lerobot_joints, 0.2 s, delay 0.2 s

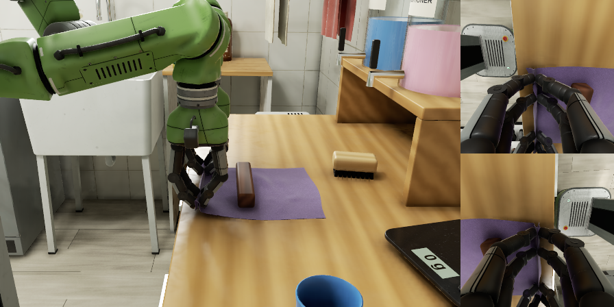R joints -17 -28 61 69 135 128 -29, 417 -96 26, 0 0 -100, -100 0 0, 0, tips 18 -7 148, 18 7 148, -18 7 148, -18 -8 148. L joints -26 -13 40 80 129 136 -25, 416 34 25, 0 0 -100, 100 1 0, 0, tips 18 4 148, 18 -10 148, -18 -8 149, -18 7 148. Torso joints 813. Base. Camera 477 -707 338, -2 93 -37, 100 2 1
{"right_j1.pos": -16.9, "right_j2.pos": -27.6, "right_j3.pos": 60.7, "right_j4.pos": 69.0, "right_j5.pos": 134.6, "right_j6.pos": 127.6, "right_j7.pos": -28.8, "right_grip.pos": 0, "right_thumb_x.pos": 18.0, "right_thumb_y.pos": -6.6, "right_thumb_z.pos": 147.9, "right_index_x.pos": 18.4, "right_index_y.pos": 7.3, "right_index_z.pos": 148.0, "right_middle_x.pos": -18.4, "right_middle_y.pos": 6.5, "right_middle_z.pos": 148.3, "right_ring_x.pos": -18.4, "right_ring_y.pos": -7.9, "right_ring_z.pos": 147.9, "left_j1.pos": -25.8, "left_j2.pos": -13.3, "left_j3.pos": 40.3, "left_j4.pos": 79.9, "left_j5.pos": 129.0, "left_j6.pos": 136.2, "left_j7.pos": -24.9, "left_grip.pos": 0, "left_thumb_x.pos": 18.3, "left_thumb_y.pos": 3.5, "left_thumb_z.pos": 147.8, "left_index_x.pos": 18.4, "left_index_y.pos": -10.5, "left_index_z.pos": 148.0, "left_middle_x.pos": -18.4, "left_middle_y.pos": -7.6, "left_middle_z.pos": 148.8, "left_ring_x.pos": -18.4, "left_ring_y.pos": 7.0, "left_ring_z.pos": 148.5, "t1.pos": 813.0, "forward.pos": 0.0, "left.pos": 0.0, "turn_left.pos": 0.0}

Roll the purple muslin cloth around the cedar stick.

{"right_j1.pos": -15.1, "right_j2.pos": -20.7, "right_j3.pos": 64.6, "right_j4.pos": 61.5, "right_j5.pos": 130.6, "right_j6.pos": 133.7, "right_j7.pos": -36.1, "right_grip.pos": 0, "right_thumb_x.pos": 18.4, "right_thumb_y.pos": 14.1, "right_thumb_z.pos": 136.9, "right_index_x.pos": 18.4, "right_index_y.pos": -22.0, "right_index_z.pos": 131.3, "right_middle_x.pos": -18.4, "right_middle_y.pos": -23.0, "right_middle_z.pos": 130.8, "right_ring_x.pos": -18.4, "right_ring_y.pos": 20.6, "right_ring_z.pos": 131.4, "left_j1.pos": -23.5, "left_j2.pos": -7.7, "left_j3.pos": 44.3, "left_j4.pos": 73.3, "left_j5.pos": 124.6, "left_j6.pos": 142.3, "left_j7.pos": -30.6, "left_grip.pos": 0, "left_thumb_x.pos": 18.5, "left_thumb_y.pos": -16.7, "left_thumb_z.pos": 136.4, "left_index_x.pos": 18.4, "left_index_y.pos": 19.3, "left_index_z.pos": 132.3, "left_middle_x.pos": -18.4, "left_middle_y.pos": 23.8, "left_middle_z.pos": 131.0, "left_ring_x.pos": -18.4, "left_ring_y.pos": -23.4, "left_ring_z.pos": 130.7, "t1.pos": 813.0, "forward.pos": 0.1, "left.pos": -0.1, "turn_left.pos": 0.0}
